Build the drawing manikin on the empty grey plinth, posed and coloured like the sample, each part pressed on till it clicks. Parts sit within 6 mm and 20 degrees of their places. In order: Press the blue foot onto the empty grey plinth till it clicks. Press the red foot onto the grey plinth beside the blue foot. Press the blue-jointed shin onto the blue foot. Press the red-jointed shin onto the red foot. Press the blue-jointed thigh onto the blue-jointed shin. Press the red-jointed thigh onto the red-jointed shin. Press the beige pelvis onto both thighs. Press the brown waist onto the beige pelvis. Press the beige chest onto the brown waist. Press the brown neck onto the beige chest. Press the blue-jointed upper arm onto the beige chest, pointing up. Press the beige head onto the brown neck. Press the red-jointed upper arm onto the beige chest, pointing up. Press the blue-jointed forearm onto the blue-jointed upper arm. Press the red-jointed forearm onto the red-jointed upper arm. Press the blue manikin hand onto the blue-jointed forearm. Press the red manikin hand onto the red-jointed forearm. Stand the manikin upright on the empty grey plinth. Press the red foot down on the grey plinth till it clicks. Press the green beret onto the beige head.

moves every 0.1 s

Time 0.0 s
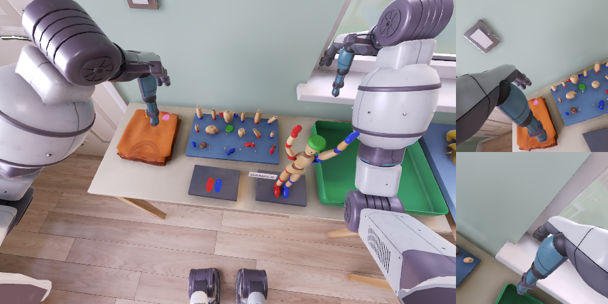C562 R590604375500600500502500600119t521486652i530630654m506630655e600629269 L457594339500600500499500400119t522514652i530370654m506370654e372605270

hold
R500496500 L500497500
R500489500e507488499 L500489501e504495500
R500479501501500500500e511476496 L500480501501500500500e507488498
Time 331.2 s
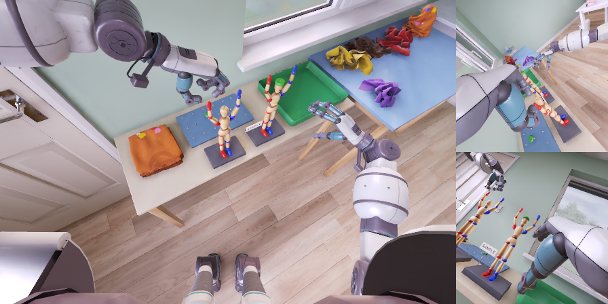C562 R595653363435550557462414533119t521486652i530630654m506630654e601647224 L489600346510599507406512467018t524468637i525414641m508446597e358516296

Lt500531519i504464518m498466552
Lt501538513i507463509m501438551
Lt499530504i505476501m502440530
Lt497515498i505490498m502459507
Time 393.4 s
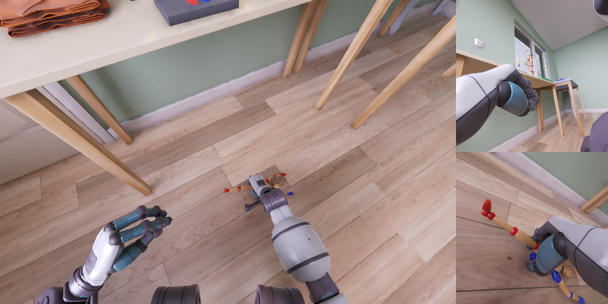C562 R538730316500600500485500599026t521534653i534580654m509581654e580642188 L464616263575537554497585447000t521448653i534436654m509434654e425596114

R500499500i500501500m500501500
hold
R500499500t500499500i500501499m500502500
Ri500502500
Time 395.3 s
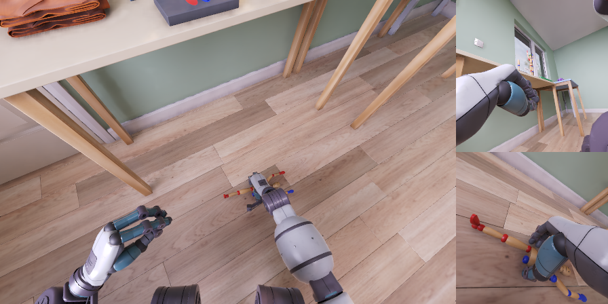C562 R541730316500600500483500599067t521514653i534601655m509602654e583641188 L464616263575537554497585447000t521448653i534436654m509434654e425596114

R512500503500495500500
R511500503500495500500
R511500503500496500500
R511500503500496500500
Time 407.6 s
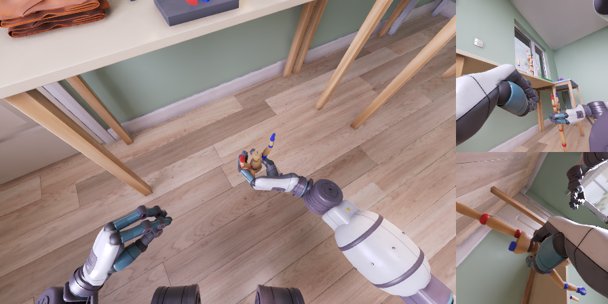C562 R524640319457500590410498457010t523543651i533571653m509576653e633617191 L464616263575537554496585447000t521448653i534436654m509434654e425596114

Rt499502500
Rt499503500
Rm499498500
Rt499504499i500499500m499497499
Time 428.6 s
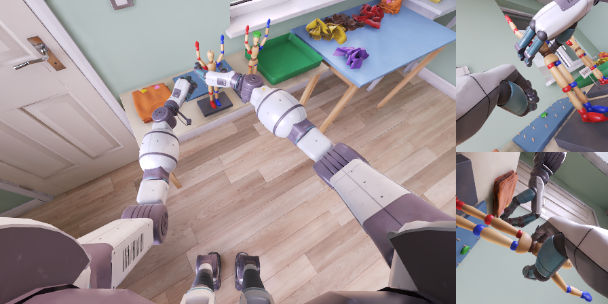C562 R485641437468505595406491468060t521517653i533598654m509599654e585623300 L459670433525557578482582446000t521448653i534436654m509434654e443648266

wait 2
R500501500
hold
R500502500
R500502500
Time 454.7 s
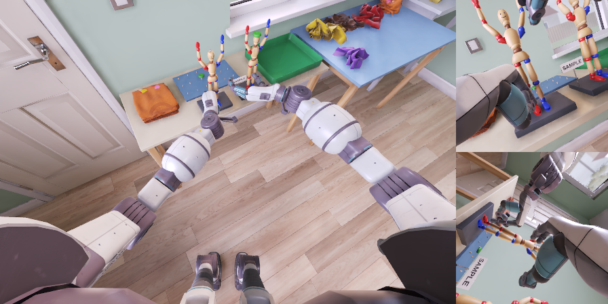C562 R523642414455506589411491455100t522498653i534618654m509618654e620621279 L485683419501579562530559425000t530446600i526440654m508446593e431646267

L498503505
L499503505
L499503504
L498504503
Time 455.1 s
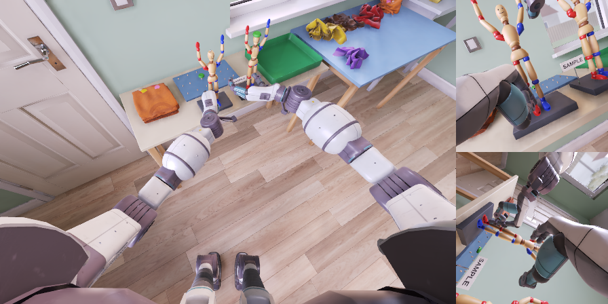C562 R523642414455506589411491455100t522498653i534618654m509618654e620621279 L484685421501579562530559425000t530446600i526440654m508446593e432646269

L499504502
L500505501
L501505501
L500506501
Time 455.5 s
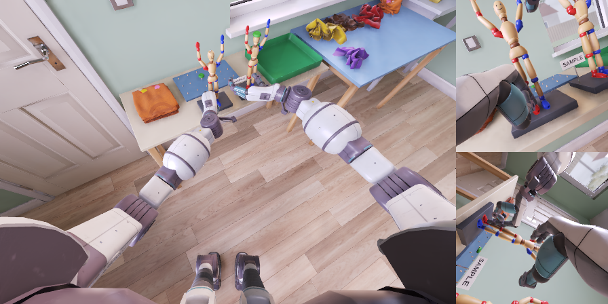C562 R523642414455506589411491455100t522498653i534618654m509618654e620621279 L484686421501579562530559425000t530446600i526440654m508446593e433646269

L500505501
L500505501i500501500
L500506501
L499507501
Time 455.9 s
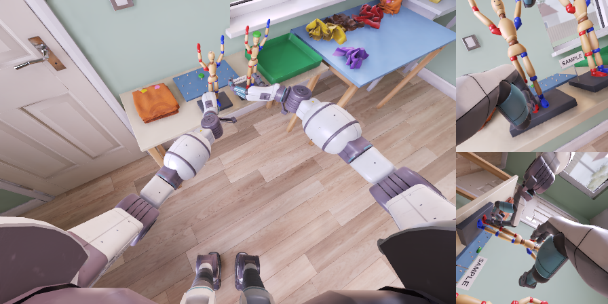C562 R523642414455506589411491455100t522498653i534618654m509618654e620621280 L484688422501578562530559425000t530446600i526440654m508446593e434646270

L499509501
L499511502e500499503
L499513502
L499514503
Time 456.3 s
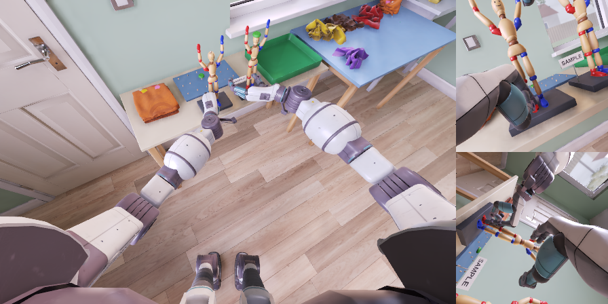C562 R523642415455506589411491455100t522498653i534618654m509618654e620621280 L484688423501578563530559425000t530446600i526440654m508446593e433646271

R500502502 L500502502500500500500
L499502501499500500500
hold
hold
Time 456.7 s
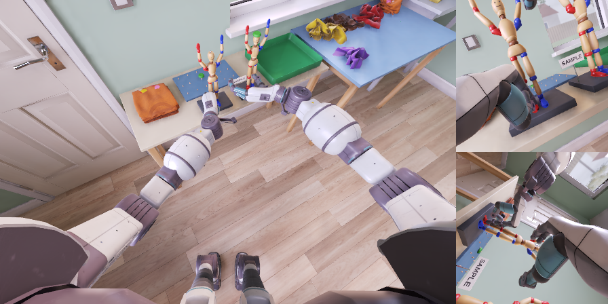C562 R523642414455506589411491455100t522498653i534618654m509618654e620621279 L484688422502578562530559425000t530446600i526441654m508446593e433646269

hold
hold
L499500500
L499498499
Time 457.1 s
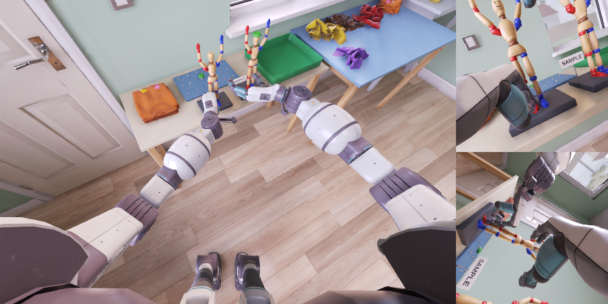C562 R523642414455506589411491455100t522498653i534618654m509618654e620621279 L484688422502578562530559425000t530446600i526441654m508446593e433646270

L499498499
hold
hold
Li500499500
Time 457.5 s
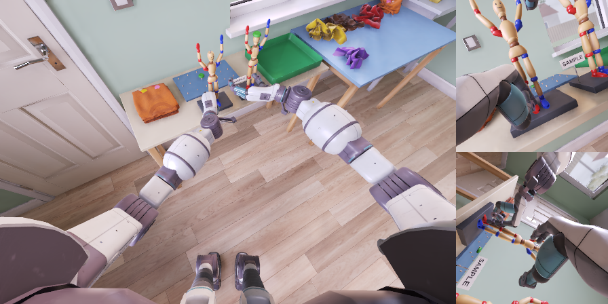C562 R523642414455506589411491455100t522498653i534618654m509618654e620621279 L484687422501578562530559425000t530446600i526441654m508446593e433646269

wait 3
L500501499
hold
hold
L500501500
hold
R501500498 L500499499
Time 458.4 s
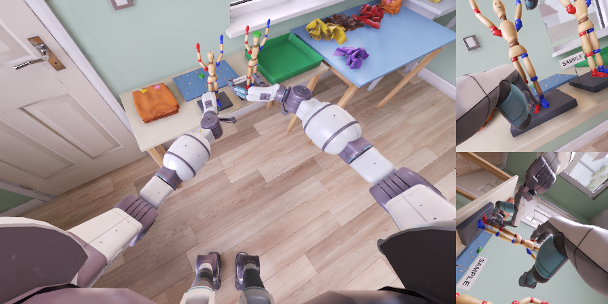C562 R523642414455506589411491455100t522498653i534618654m509618654e620621279 L484687421501578562530559425000t530446600i526441653m508446593e433646269

R504500494 L500495498
R510500488 L499490495
R517501480 L498485492
R522502474499500501500 L497479486
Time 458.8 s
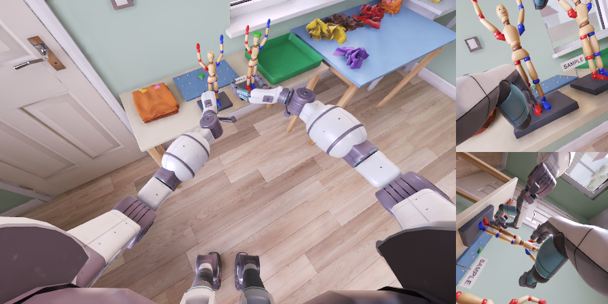C562 R527642409455506589411491455100t522498653i534618654m509618654e624620274 L484684419502578562530559425000t530447600i526441653m508446593e431646267

R524502472497500502500 L495474480e483501486
R524501474494501505500 L493473477498502501500e474499487
R524500477489501508500 L490475477494507503500e462493493
R522503478485501511500 L489478477490511505500e452486499
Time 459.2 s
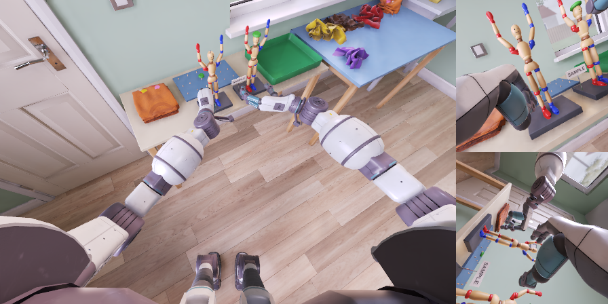C562 R537643399455511589411482458100t522498653i534618654m509618654e633619264 L481673411502580560526557422000t530447600i526441653m508446593e421646263

R523501481485502512500 L487477476488513505500e445479504
R524503480485502513500 L486475473487514505500e441473506
R525504480484502513500 L485476469487515505500e439469506
R526503481484502512500 L483474467487515505500
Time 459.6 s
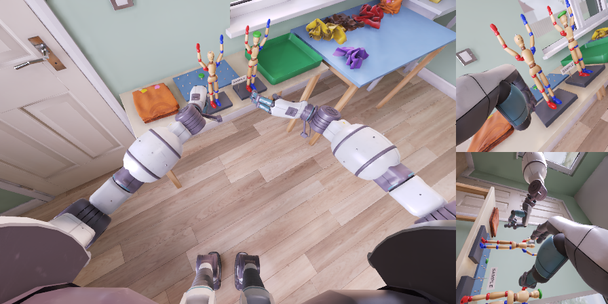C562 R545644391455522587415461465100t522498653i534618654m509618654e639617255 L477665401505588547509547412000t530447600i526441653m508446593e398636264

R527503481484502512500 L480475465487515505500
R528505482485501512500 L478474465487515504500
R530505483485502512500 L477475464487514504500
R530505483485502512500 L477474465488513504500e450453502
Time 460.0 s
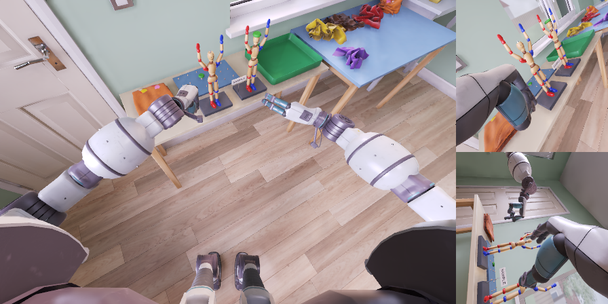C562 R558646383452534581424438480100t522498653i534618654m509618654e645613246 L468654384506595529486530406000t530447600i526441653m508446593e376621265

R531505482484502512500 L476475464488512504500
R531505483484502512500 L474475465489512504500
R532506484484502512500 L474476464489511503500
R534507484485502512500 L474476465490511503500
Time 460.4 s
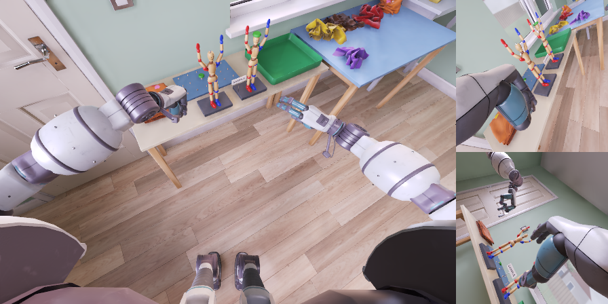C562 R570648375447543573435424499100t522498653i534618654m509618654e651608239 L458644369504599515469516406000t530447600i526441653m508446593e359603262

R535507484485502512500 L474477466490510503500
R535508484484502512500 L475480470491509503500
R535508485484502512500 L479482475492507503500
R535508487485502511500 L484486481494505502500
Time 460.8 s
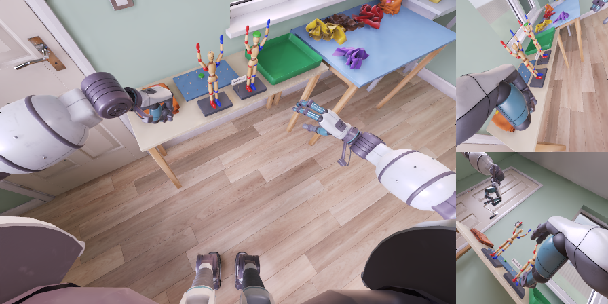C562 R584651368441549564450415518100t522498653i534618654m509618654e656602233 L448635356501600504457504410000t530447600i526441653m508446593e347587258

R534509488486502510500 L488491487496503501500
R527507490489501509500 L492495493497502500500
R519506493492501506500 L496498497
R510503496496500503500
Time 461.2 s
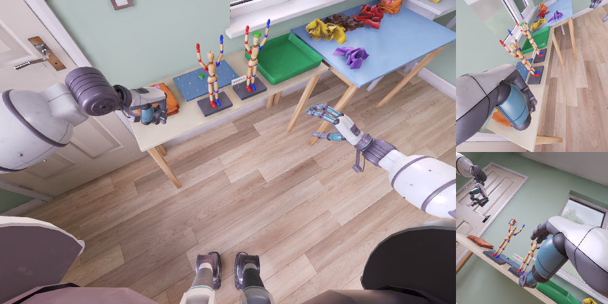C562 R595654363436551557461414533100t522498653i534618654m509618654e659597231 L445633352500600500454500411000t530447600i526441653m508446593e344581255

R504501499
R501500500500500500500
hold
hold
hold
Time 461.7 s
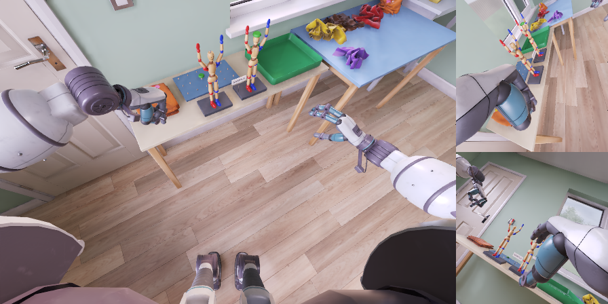C562 R596654363436551557462414534100t522498653i534618654m509618654e660597231 L445633352500600500454500411000t530447600i526441653m508446593e344581255

Li500498501
Lt499499508i498488503
Lt497508534i496466505
Lt494537551i496449503
Lt493559540i497442496
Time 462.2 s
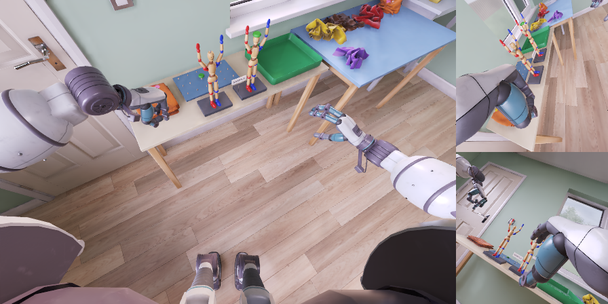C562 R596654363436551557462414534100t522498653i534618654m509618654e660597231 L445633352500600500454500411008t526456636i523411659m508446593e344581255

Lt495556516i499459494
Lt498531501
Lt500513498
Lt500505499i500497499
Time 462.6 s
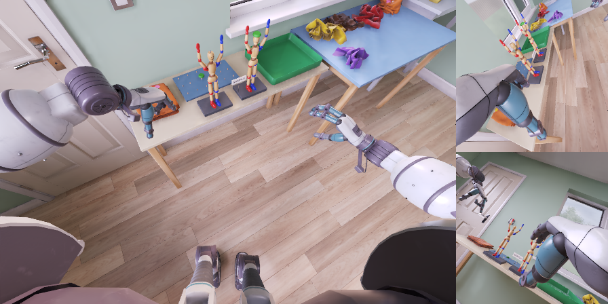C562 R596654363436551557462414534100t522498653i534618654m509618654e660597231 L445633352500600500454500411084t521513652i522371653m508446593e344581255

hold
hold
B506501500
B516503500
B529506501
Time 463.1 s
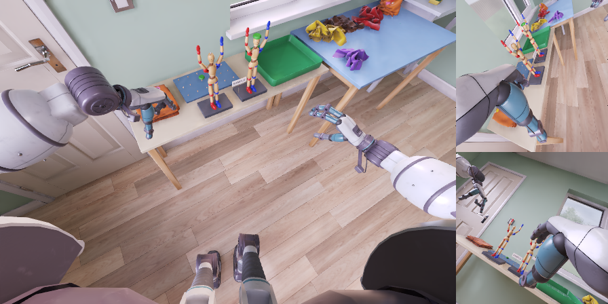C562 R596654364436551557462414534100t522498653i534618654m509618654e659597232 L445632352500600500454500411085t521514652i522371653m508446593e344581257

B541508501
B552510502
B559512502
B564513502
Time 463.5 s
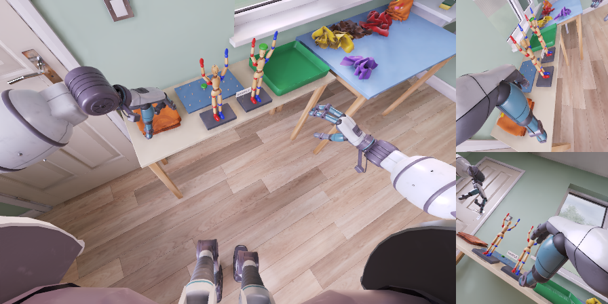C562 R596654363436551557462414534100t522498653i534618654m509618654e660597231 L445633352500600500454500411085t521514652i522371653m508446593e344581255

B567514502
B568514502
B566513502
B562512502
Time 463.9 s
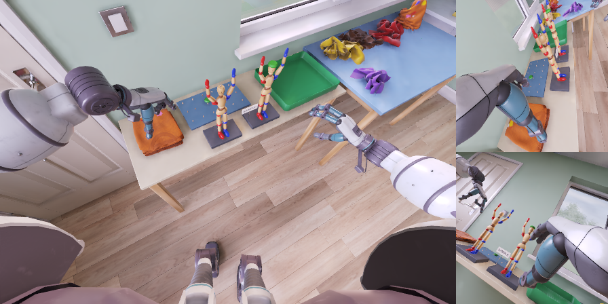C562 R597655363436551557462414534100t522498653i534618654m509618654e661597227 L445633351500600500454500411085t521514652i522371653m508446593e345581251

R500500499 B556511502
B548510501
B538507501
B526505501
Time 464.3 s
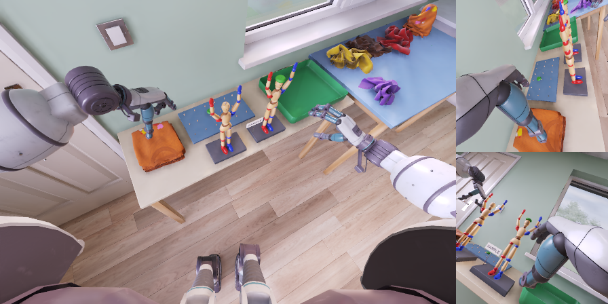C562 R596655363436551557462414534100t522498653i534618654m509618654e660597228 L445633351500600499454499411085t521514652i522371653m508446593e345581253

B514503501
hold
hold
hold
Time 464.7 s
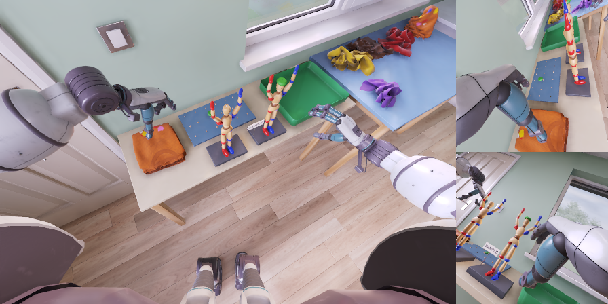C562 R596654363435551557462414534100t522498653i534618654m509618654e660597231 L445633352500600500454500411085t521514652i522371653m508446593e344581255

hold
hold
hold
hold
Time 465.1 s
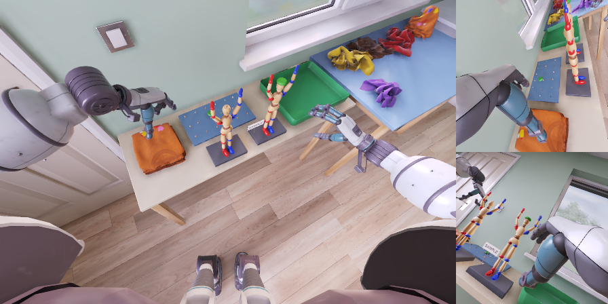C562 R596655363436551557462414534100t522498653i534618654m509618654e660597230 L445633351500600500454500411085t521514652i522371653m508446593e344581255

hold
hold
hold
L503504505t500496501i500502501
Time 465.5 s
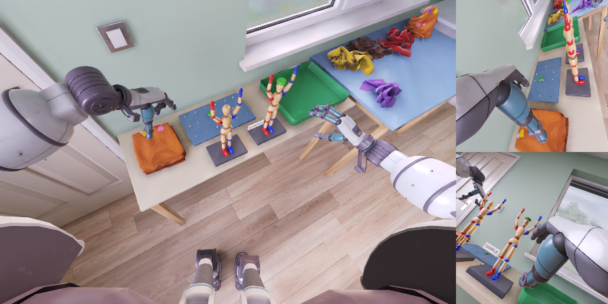C562 R596654363436551557462414534100t522498653i534618654m509618654e660597231 L445633352500600500454500411085t521514652i522371653m508446593e344581255

L506508511t500493502i500505502
L512516521t500490501i500508501
L518523530t500489501i500510501
L522530536t500490500i499509500
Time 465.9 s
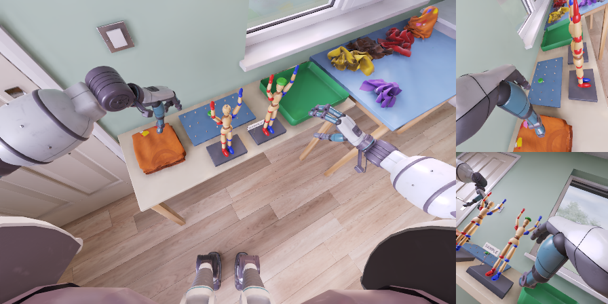C562 R596654363436551557462414534100t522498653i534618654m509618654e660597231 L450640361500600499454499411068t521502654i522383656m508446593e350589262

L524533539t500494500i500507499
L524534541501499500500i500507499
L525535540t500499498i500508499
L524534541t500495499i500509495
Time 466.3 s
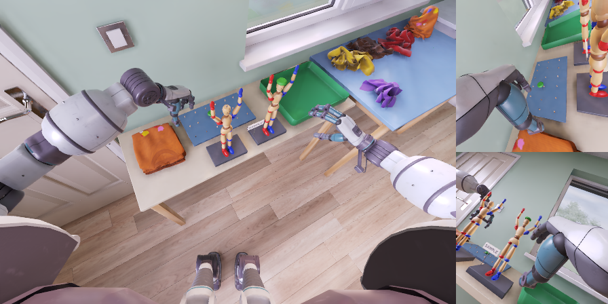C562 R596654363436551557462414534100t522498653i534618654m509618654e660597231 L460654377500600499454499411056t521497653i521394654m508446593e364603273

L525534541t500491500i501510490
L524534541t500491498i502509486
L524534541t501490492
L524534542t502489484i501503492e539514527
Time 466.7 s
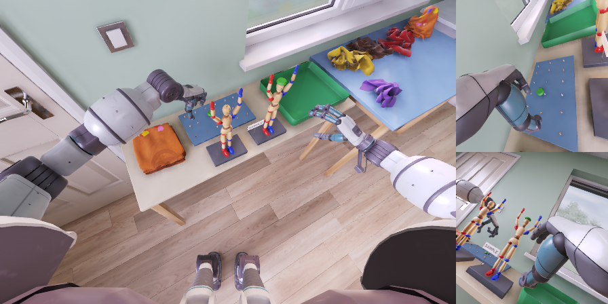C562 R596654363436551557462414534100t522498653i534618654m509618654e660597230 L470668394501600499454499411037t522483648i524405639m508446593e380612284

L524533542502499501500t502491483i501503495e540512528
L523531539t501496491e539510525
L521528534501499500500i500501500
L514521525t500497501i501504498m500500498
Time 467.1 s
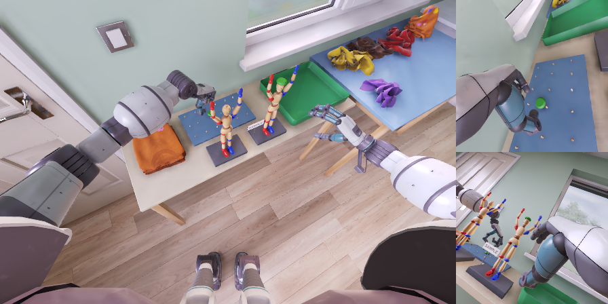C562 R596654363436551557462414534100t522498653i534618654m509618654e660597230 L479680409500600499455499411030t524477636i524408636m508446593e396616295

L508514515t500500499i500501499m500500499
L503508506t500498498i500502499
Lt500500498i499498501m500500501
hold
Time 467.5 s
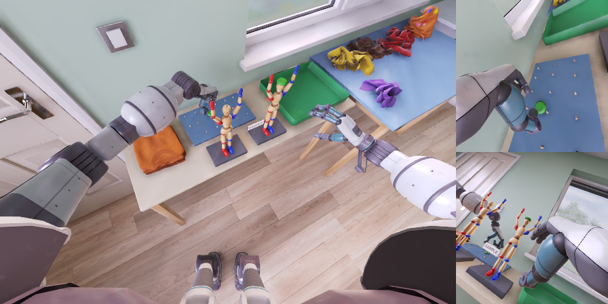C562 R596654363436551557462414534100t522498653i534618654m509618654e660597231 L480683412500600499456500410027t524475634i525409635m508446593e401616298

Li500499500
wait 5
L500499500
hold
hold
hold
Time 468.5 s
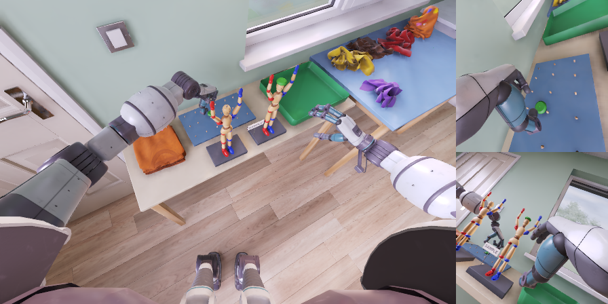C562 R596654363436551557462414534100t522498653i534618654m509618654e660597230 L480683412500600500456500410028t524475634i525409635m508446593e401617297

L501503499
L502507498
L502515498
L501520498
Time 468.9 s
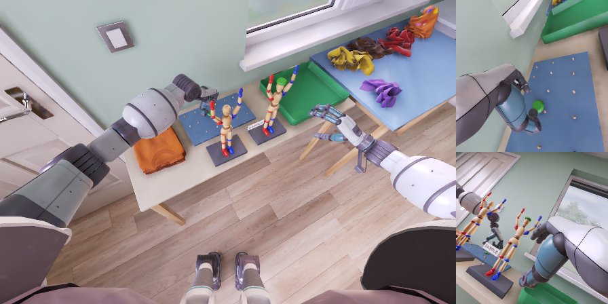C562 R596654363436551557462414534100t522498653i534618654m509618654e660597231 L481687411500600500456500410028t524475634i525409635m508446593e402618297

L501522499
L501518500
L500513500
L500510500
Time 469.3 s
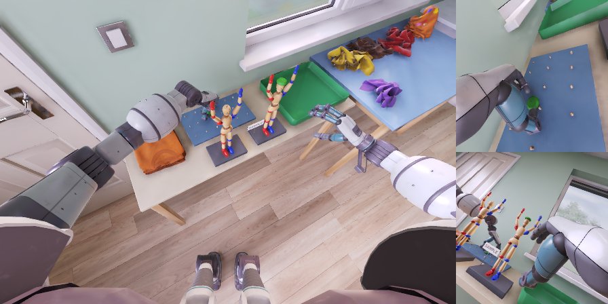C562 R596654363436551557462414534100t522498653i534618654m509618654e660597230 L481693411500600500456500410028t524475634i525409635m508446593e404620296

L500507500
L500504500
L500502500
hold
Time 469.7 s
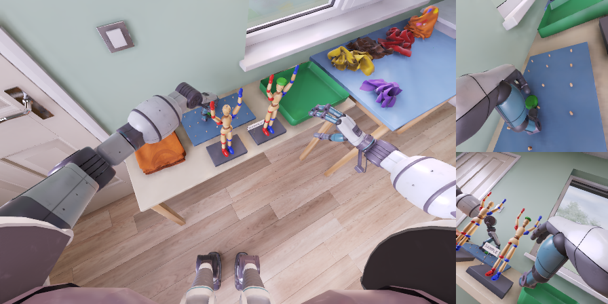C562 R596654363436551557462414534100t522498653i534618654m509618654e660597230 L481695411500600500456500410028t524475634i525409635m508446593e405620296

hold
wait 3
L500501500
L500502500
L500503500
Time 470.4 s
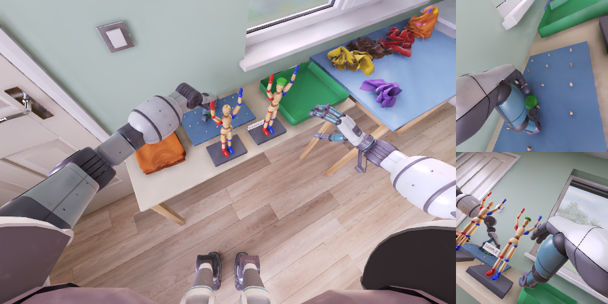C562 R596654363436551557462414534100t522498653i534618654m509618654e660597230 L481696411500600500456500410028t524475634i525409635m508446593e405620296

hold
L500503499
L500500500
Li500499501
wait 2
Li499499501
hold
Lt500497500i500502501
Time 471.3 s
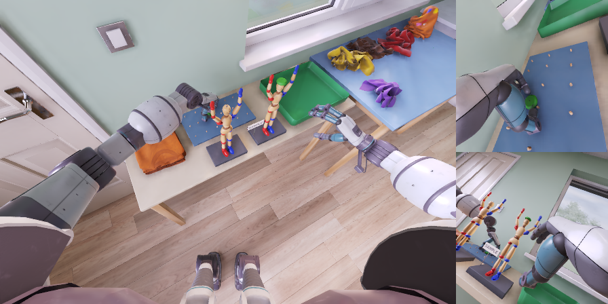C562 R596654363436551557462414534100t522498653i534618654m509618654e660597231 L481696411500600500456500410028t524475634i525409635m508446593e405620296

Lt500494499i500505500
hold
L500501499t500496500i500505500
Li500505500
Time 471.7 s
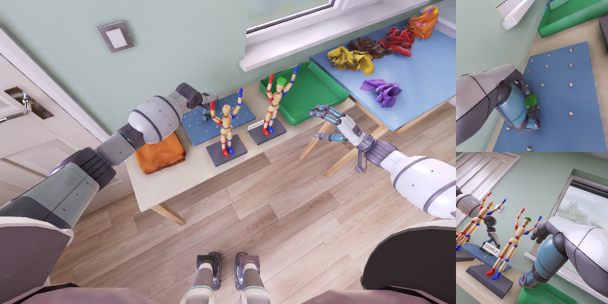C562 R596654363436551557462414534100t522498653i534618654m509618654e660597230 L481696411500600500456500410019t524469633i525415635m508446593e405621296

Li500505500
Lt500498500i500505500
Lt500501500i500501500
L500501500t500499499i500501499m500500498
Lt501498499m500501496
L500501500t501496499i501503499
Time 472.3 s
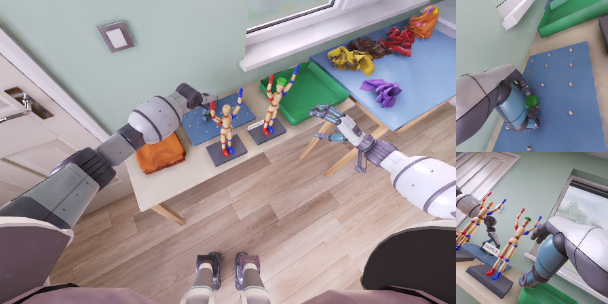C562 R596654363436551557462414534100t522498653i534618654m509618654e660597230 L481696411500600500456500410016t524468633i526418635m508446591e405621296

Lm500500496
L500501500i500504499m500500496
Lm500500496
Lm500500496
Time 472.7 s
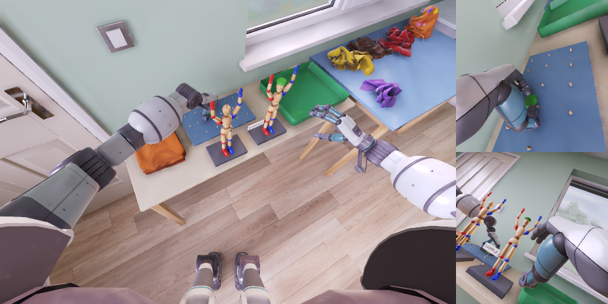C562 R596654363436551557462414534100t522498653i534618654m509618654e660597231 L481696411500600500456500410015t525467633i526418635m508446586e405621296

L500502500t500498499m500500496
hold
L500501500m500499498
hold
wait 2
